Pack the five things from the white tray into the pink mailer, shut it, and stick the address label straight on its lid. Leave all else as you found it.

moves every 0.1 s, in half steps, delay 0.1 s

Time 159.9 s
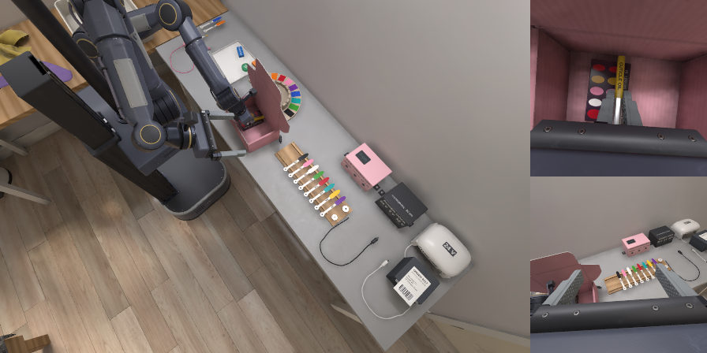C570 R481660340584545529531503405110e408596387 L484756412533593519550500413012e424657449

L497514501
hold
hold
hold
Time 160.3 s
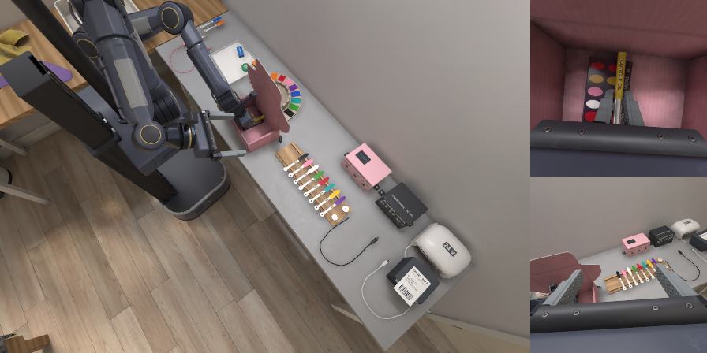C570 R481660340584545529531503405110e408596388 L484759412533593519550500413023e424658449

hold
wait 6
L489468498
L481434493
L472410488
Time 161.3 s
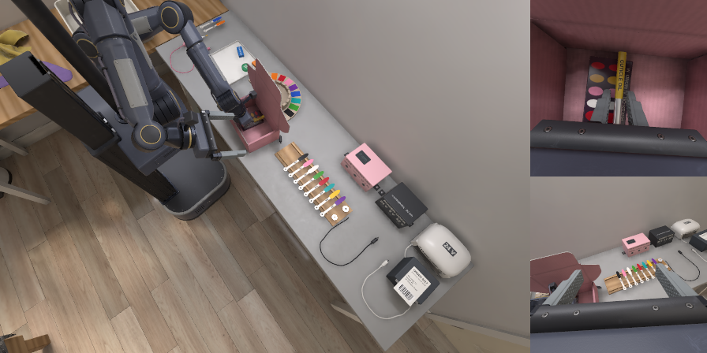C570 R482660340584545529531503405110e408596388 L483755412533593519550500413023e422653450

L466408492501502498534
L469428521501508494500
L475456555502514489500
L478478585502520485500
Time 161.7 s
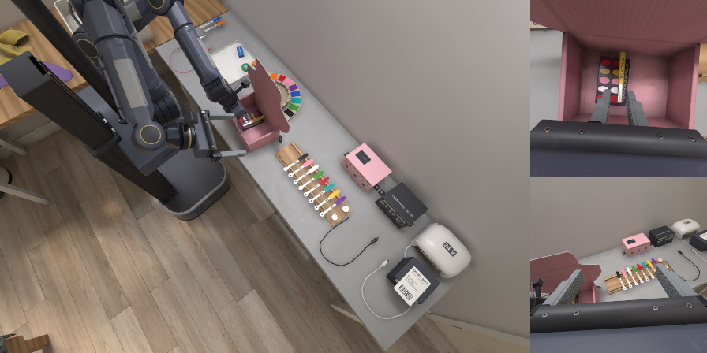C570 R481660340584545529531503405110e408596387 L477740412535592518547499412023e418642454

L479488599501524482500
L479494604501524482500
L481496605502524480500
L482500603502524480500e453488584
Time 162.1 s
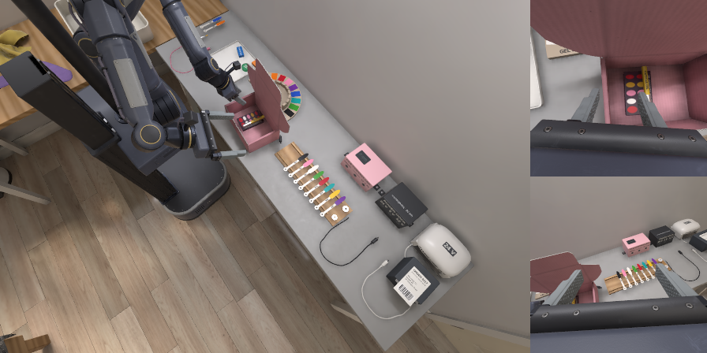C570 R481659340584545529531503405110e408596387 L473736431549586512532495405057e409632469

L482504603504526481500e451502596
L482510603504526481500
L482514603502526480500
L482518598502524480500
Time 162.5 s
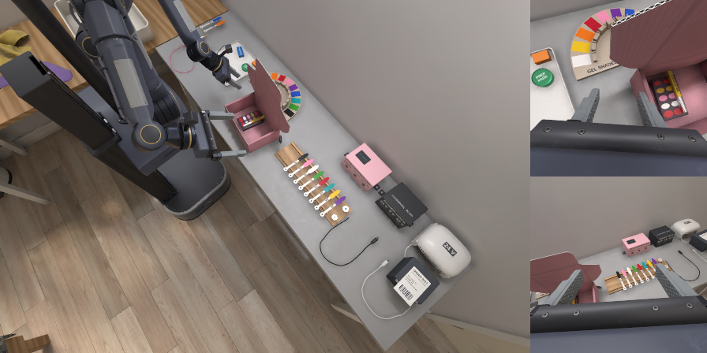C570 R481659340584545529531503405110e408597388 L470737453562579504514494401057e399632489

L485522598502524480500
L488524597502526480500
L486524599502526480500
L484524599503524479500
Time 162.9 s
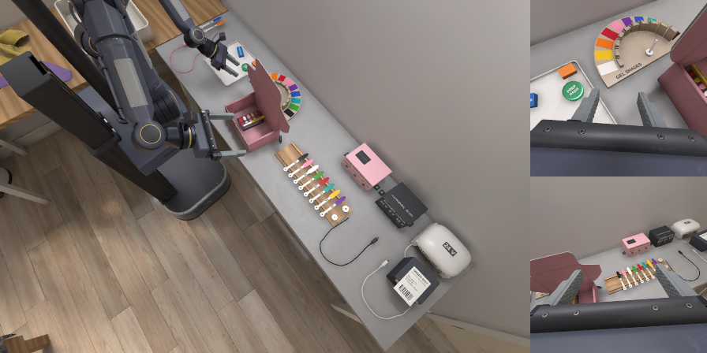C570 R481659340584545529531503405110e408597388 L467742474571570493495495400057e383645513

L483524597503524479500
L485520581503520483500
L487514566503516488500
L492506537
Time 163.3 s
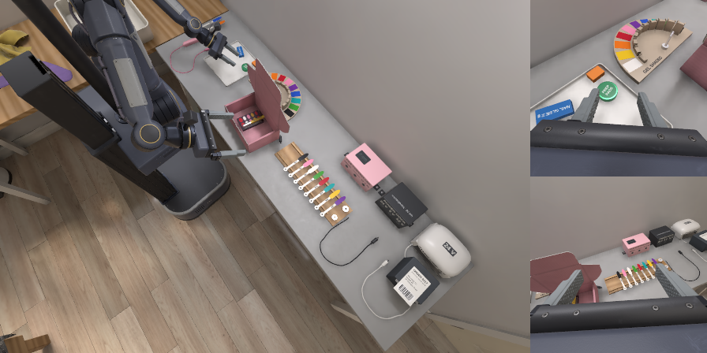C570 R481659340584545529531503405110e408597388 L464748494578560481478499403057e361664529

L498502511499502497500
hold
hold
hold
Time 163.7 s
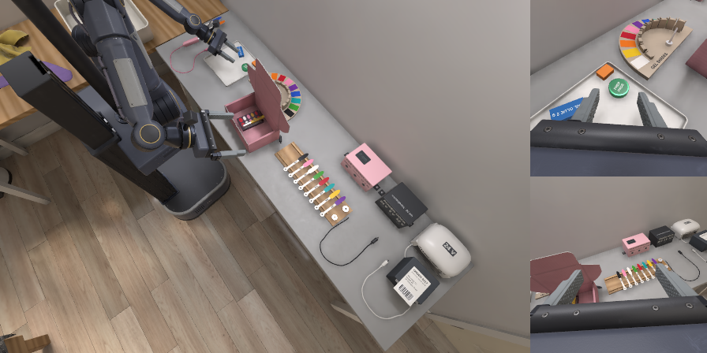C570 R481659340584545529531503405110e408597388 L463749498579557478474499403057e356670531

hold
L499498497
hold
L499498497
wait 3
L510510494
L521522492
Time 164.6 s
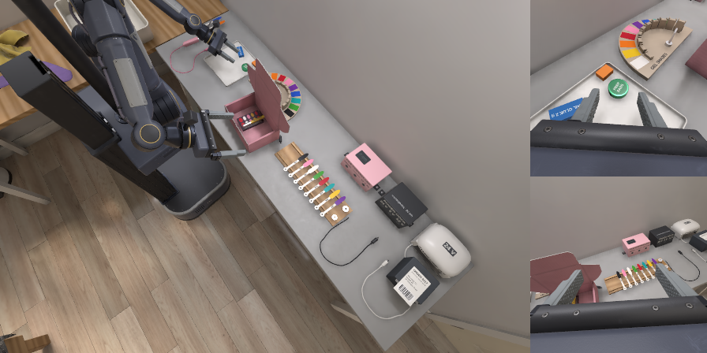C570 R481659340584545529531503405110e408597388 L463749498579557478474499403057e357670531

L532532489
L537538489
L537536489
L529528489
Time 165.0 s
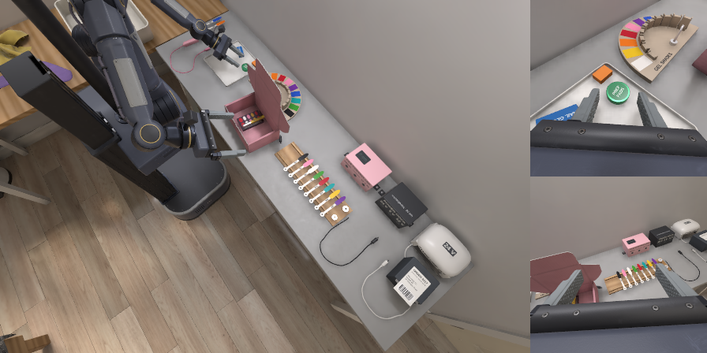C570 R481659340584545529531503405110e408597388 L469755496579557478474499404057e363676530

L524522491
L520520493500500500485
L514514496
L506506497
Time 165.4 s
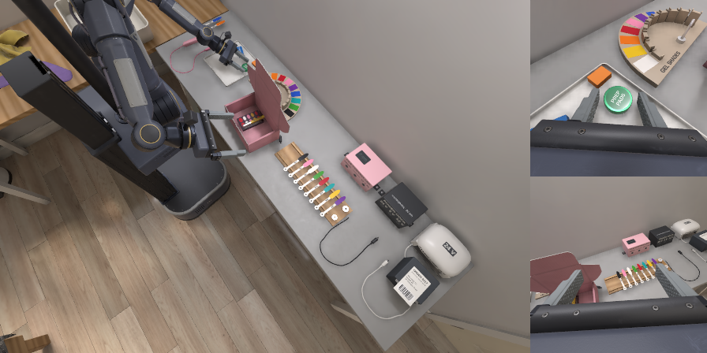C570 R481659340584545529531503405110e408597388 L476761494579557478474499404057e369682528

hold
hold
L498498499501500498497
hold
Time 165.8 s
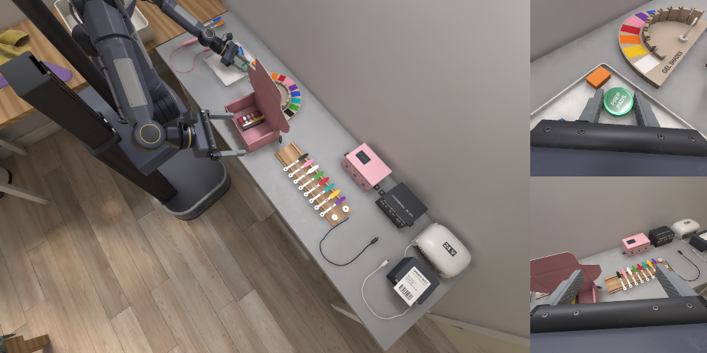C570 R481659340584545529531503405110e408597388 L476762494579557478474499404044e370683528

L498498499500500500500
hold
hold
L498468499
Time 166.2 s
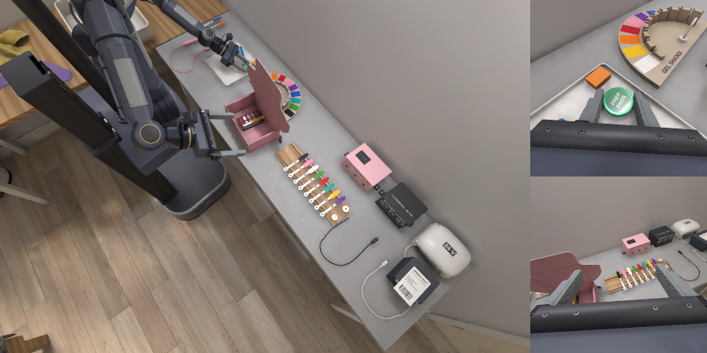C570 R481659340584545529531503405110e408597388 L476762494579557478474499404044e369683528

L499440495
L497436470501494503500
L493446440500490504500
L488456417500486507500e553416464
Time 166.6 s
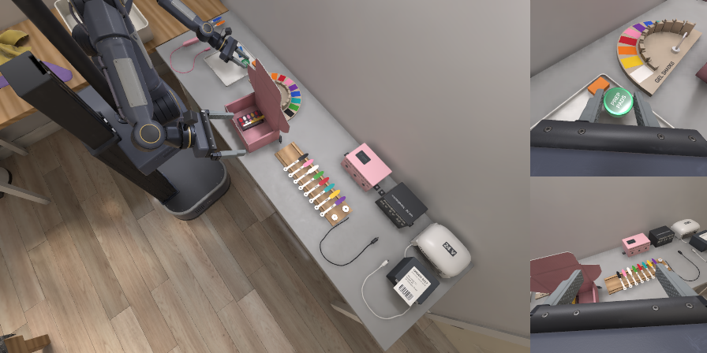C570 R481659340584545529531503405110e408597388 L476751490579558480476499403044e373668526

L486460401500482507500e570416448
L485462399500480507500e572424440
L483464398499480509500
L485464399499482509500
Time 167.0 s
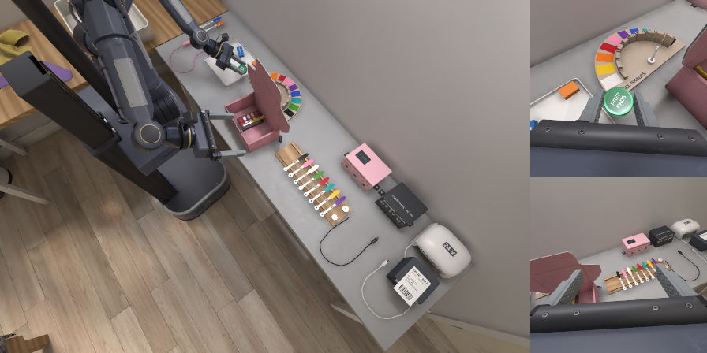C570 R481660340584545529531503405110e408597388 L474744473578561489487498401044e383656518

L490468402499482509500
L500472401499482509500
L512476400499482509500
L525486406500482507500
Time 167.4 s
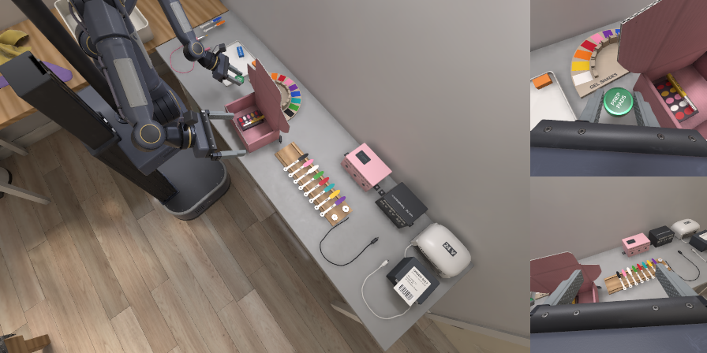C570 R481659340584545529531503405110e408596388 L472737452575567499501497400044e398645501

L536492403500482507500
L544494405500482507500
L549496404499480509500
L550498406499480509500
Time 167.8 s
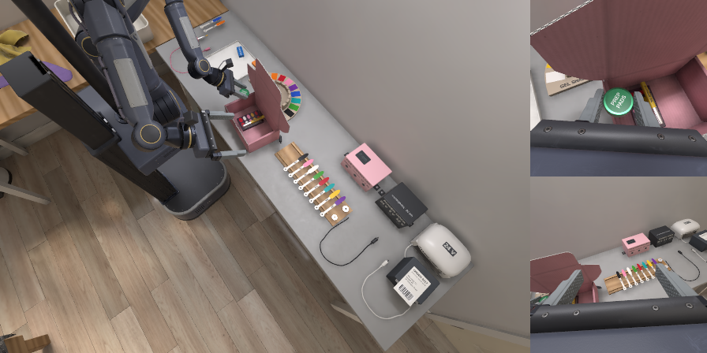C570 R481660340584545529531503405110e408596388 L481735429569571510516498401044e414645475

L550498406499482509500
L548500410500484507500
L547504416499484506500
L538524443498488503500
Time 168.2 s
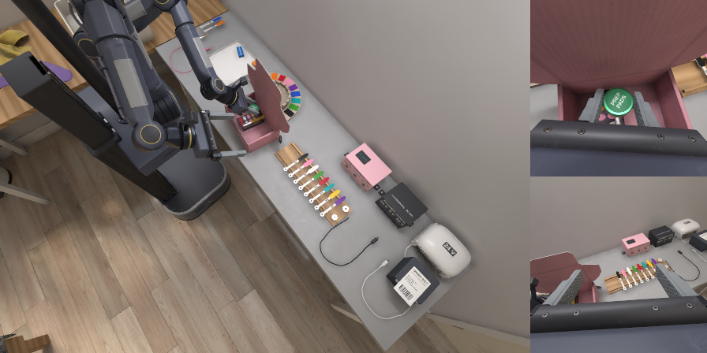C570 R481660340584545529531503405110e408596388 L491735412563575518528500404044e420649458

L530544473499494502500
L524560495500498500500
L522568506
L520570509
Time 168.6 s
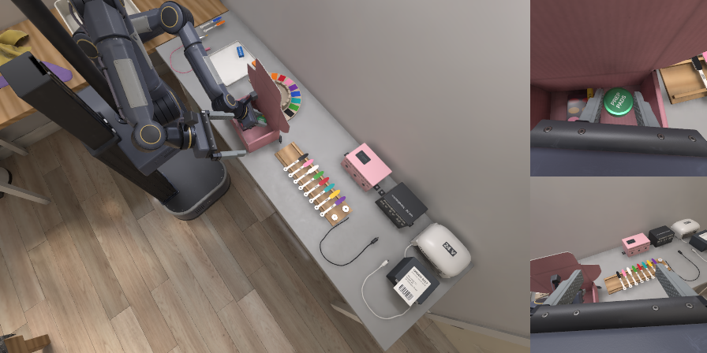C570 R481660340584545529531503405110e408596388 L499746404560577522534500406044e425663446

L518568508
L513556505
L505540503501500498512
L500518500
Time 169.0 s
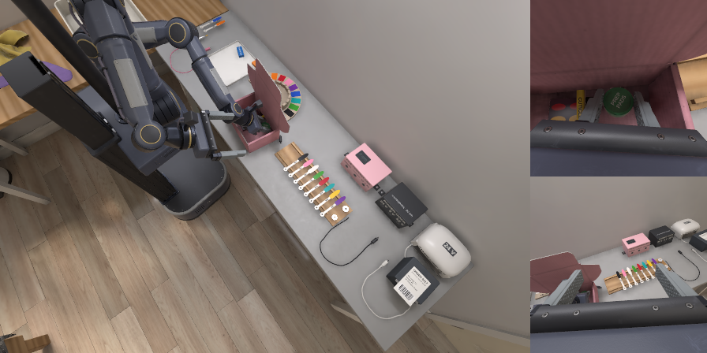C570 R481660340584545529531503405110e408596388 L502758405560577522534500406044e426671444

hold
L497498501
hold
hold
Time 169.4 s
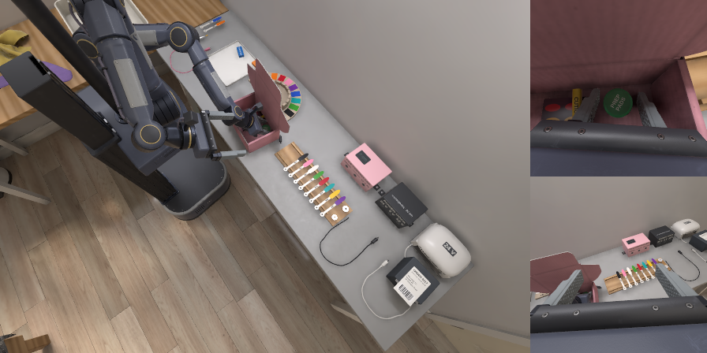C570 R481660340584545529531503405110e408596388 L503761406561576522534500406056e426673444

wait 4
L496498502
hold
hold
hold
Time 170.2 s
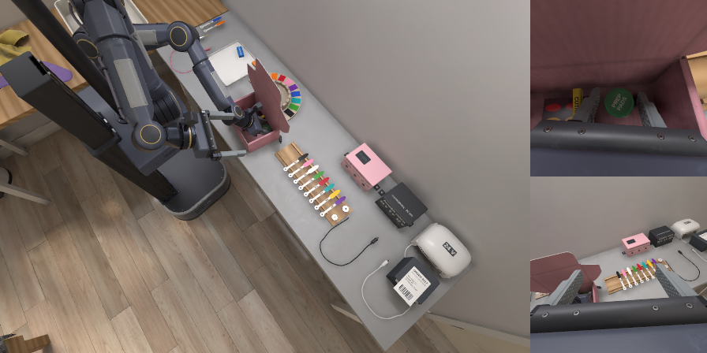C570 R481660340584545529531503405110e408596388 L502761406561576522534500406056e426673444

L492464498
L482428494
L473400491
L464402495500500500518
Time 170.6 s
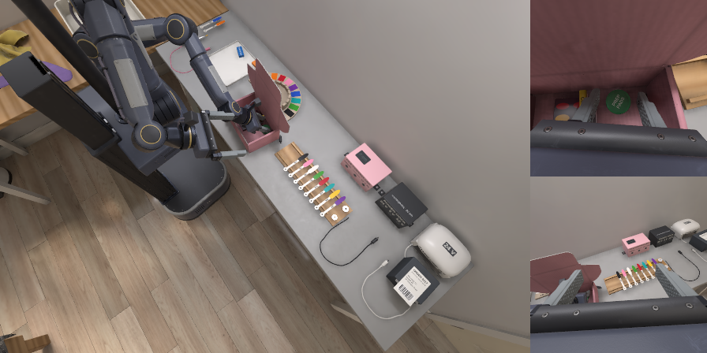C570 R481660340584545529531503405110e408596388 L500751405561576522534500406056e426667445

L458420520
L453448549499500497500
L449474579500502496500
L449490595501502494500
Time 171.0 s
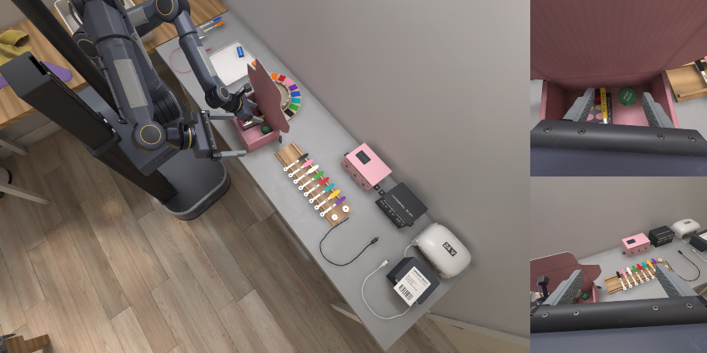C570 R481660340584545529531503405110e408596388 L491737411562575521533499406074e422652454

L449496600504502493500
L447496603504502493500
L448496602501502494500
L447496603501502494500
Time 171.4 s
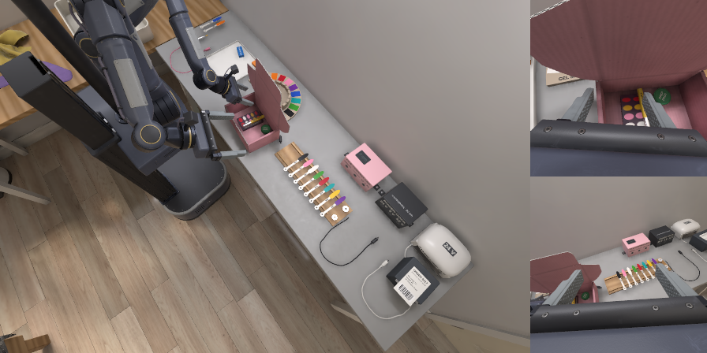C570 R481660340584545529531503405110e408596388 L481736433566572522531500405074e415644470

L449498603503502495500
L452500602503502495500
L456506607502500492500
L460510604502502492500
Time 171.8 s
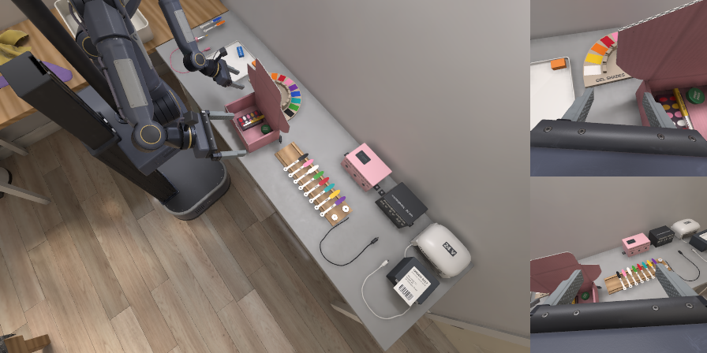C570 R481660340584545529531503405110e408596387 L471736454570569521530499405074e405639487

L465516607501502494500
L469518609501502494500
L472522608501502494500
L473522609504502493500
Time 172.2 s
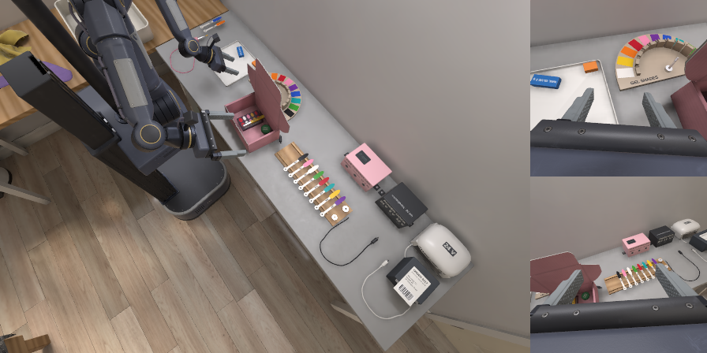C570 R481659340584545529531503405110e408596387 L464740477573565521528499404074e393641503

L474522608504502493500
L475522606502502492500
L473522609502502492500
L475520603501502494500
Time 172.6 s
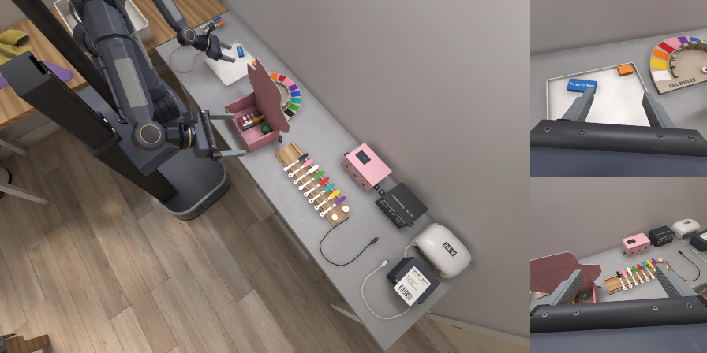C570 R481659340584545529531503405110e408596387 L459745500577561521527499404074e377648518

L477518591501502494500
L483514569
L490508538502500497500
hold
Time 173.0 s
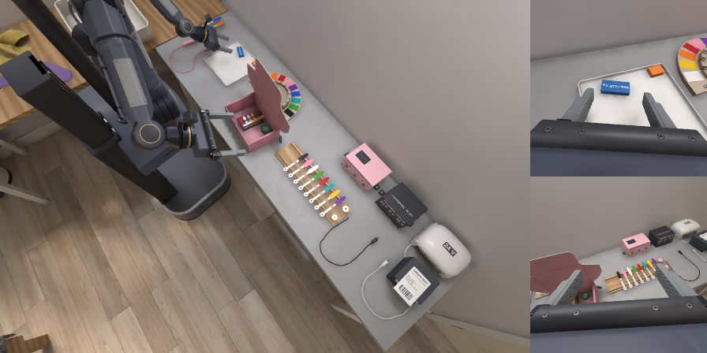C570 R481659340584545529531503405110e408596387 L454749518579558521526499403074e363655526

hold
hold
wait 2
L501498498
L502498497
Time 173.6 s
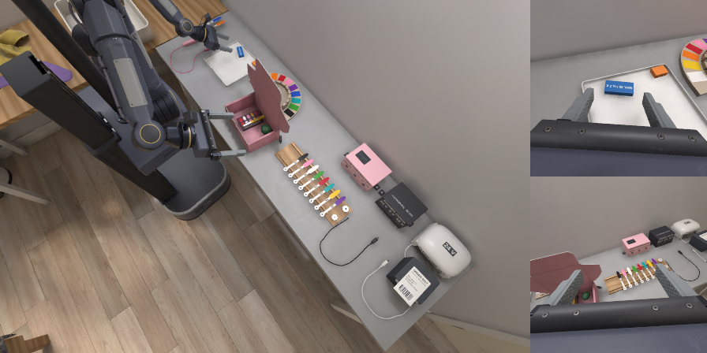C570 R481659340584545529531503405110e408596388 L454749518579557521526500403074e361656527

hold
hold
hold
L511510502
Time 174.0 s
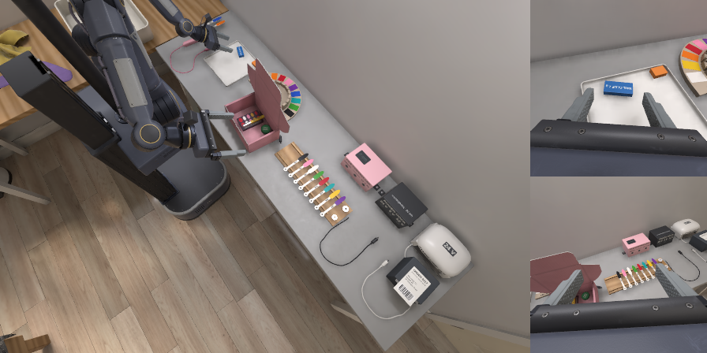C570 R481659340584545529531503405110e408596388 L455749518579557521526500403074e362656526

L523522504
L533532507e533530499
L538536510
L534532508
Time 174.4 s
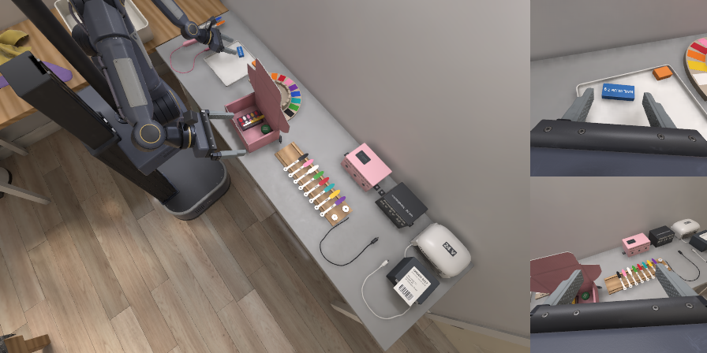C570 R481659340584545529531503405110e408596388 L461755520579557521526500403074e368662526

L529528505
L525524505
L521520503500500500485
L512512503
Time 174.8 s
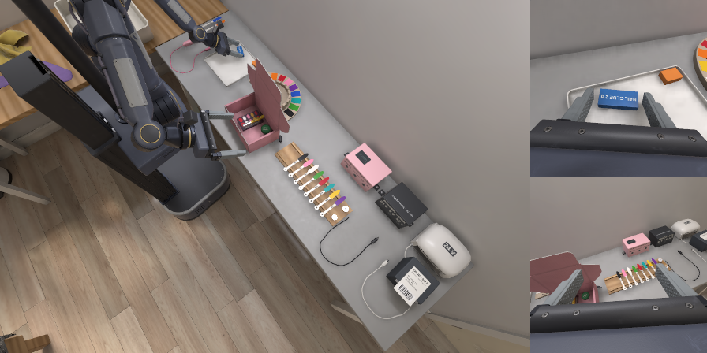C570 R481659340584545529531503405110e408596388 L467761521579557521526500403074e372668526

L504504500
L500500500
hold
hold
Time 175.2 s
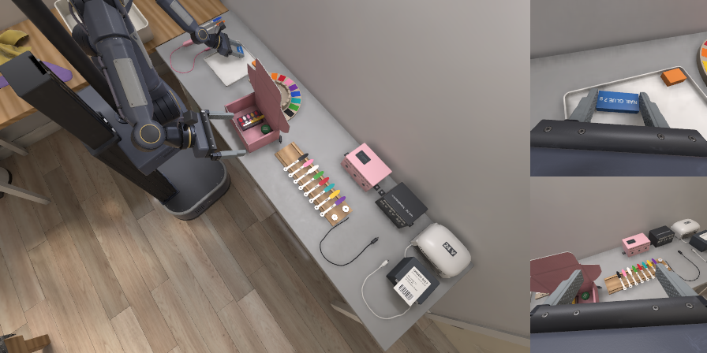C570 R481659340584545529531503405110e408596388 L468761521579557521526500403061e373669526

hold
L498500499500500500497
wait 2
L498468499
L500440493
L502434464499500502500
L501454431498498503500
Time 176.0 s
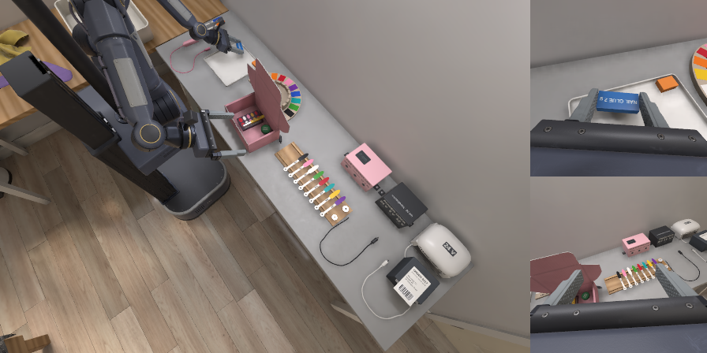C570 R481659340584545529531503405110e408596388 L468752518579558521526499403061e373660524

L501466408500498504500e552446459
L501470394500498504500e561454450
L503472388500498504500e561460447
L501474387500498504500e559466446
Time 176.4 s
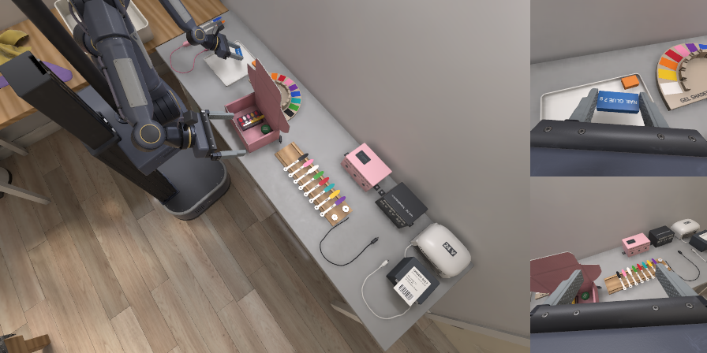C570 R481659340584545529531503405110e408596388 L469747500577560522527499404061e382652517

L501474387500498504500e559470442
L501474387497498505500e557474438
L502474390497498505500
L501474387500498504500
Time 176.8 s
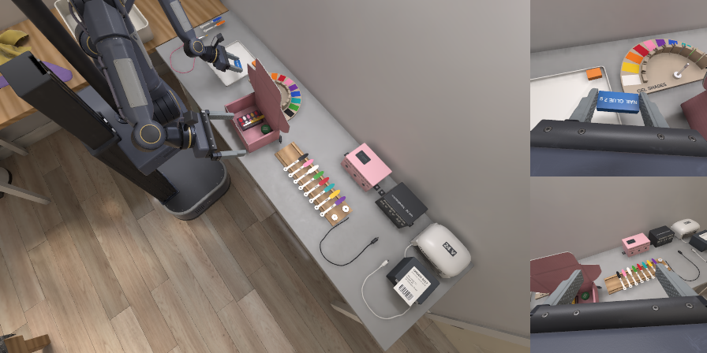C570 R481659340584545529531503405110e408596387 L469741474574563522529499404061e396644502

L504474386500498504500
L507478388499498506500
L519482393497498505500
L528486392498498503500
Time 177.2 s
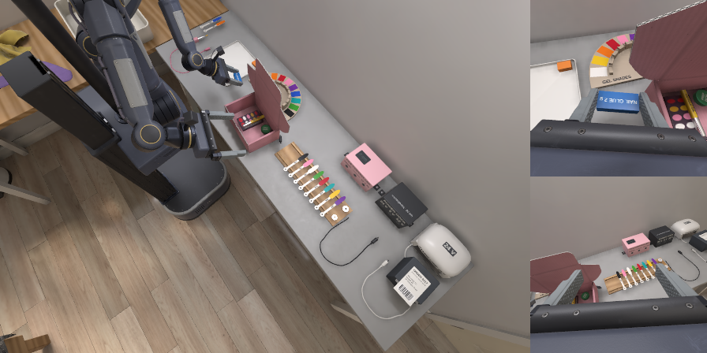C570 R481659340584545529531503405110e408596388 L472736450571566523530500405061e407641486

L536490394498498503500
L543496398500498504500
L549498399497498505500
L551500400497498505500
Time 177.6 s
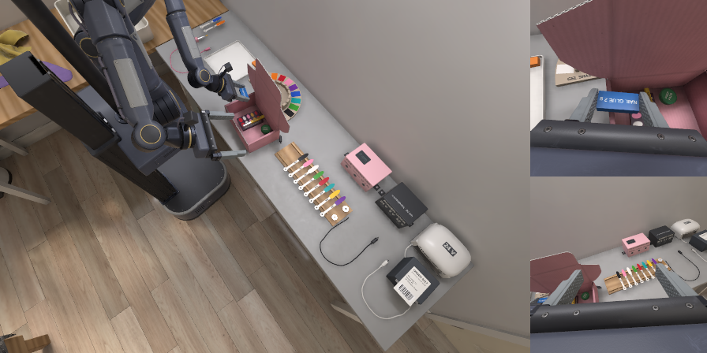C570 R481660340584545529531503405110e408596388 L480735430569569523532500405061e414643473

L551500400498498503500
L551500400498500503500
L548508414498500503500
L543522435
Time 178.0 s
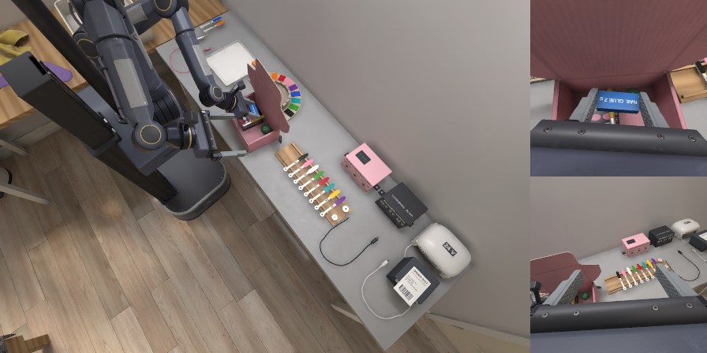C570 R481660340584545529531503405110e408596388 L491736410566571523533500406061e421650456

L534544469500500500500
L528562496
L524570510
L522570510
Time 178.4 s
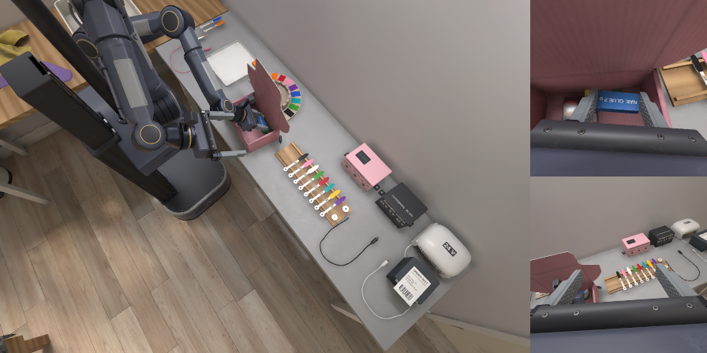C570 R481660340584545529531503405110e408596388 L499747404565572523534500406061e424660446

L515558506
L507542504500500500512
L501518503
L499506502
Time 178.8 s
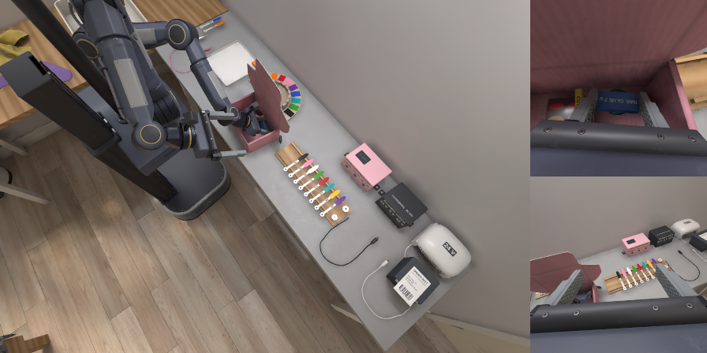C570 R481660340584545529531503405110e408596388 L502758405565572523534500406061e426671443

hold
hold
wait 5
L496498502
hold
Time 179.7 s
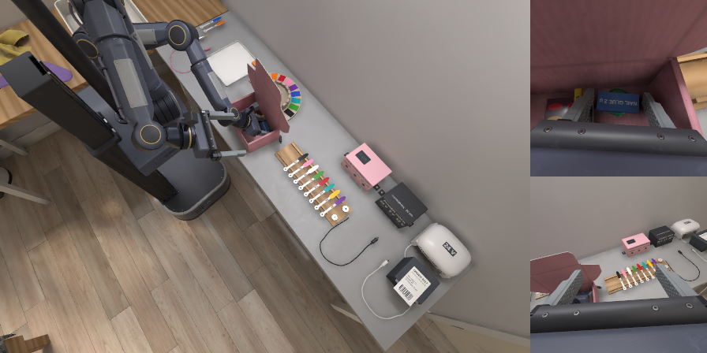C570 R481660340584545529531503405110e408596388 L502758405565572523534500406073e426671443

hold
hold
L489464496
L479428492
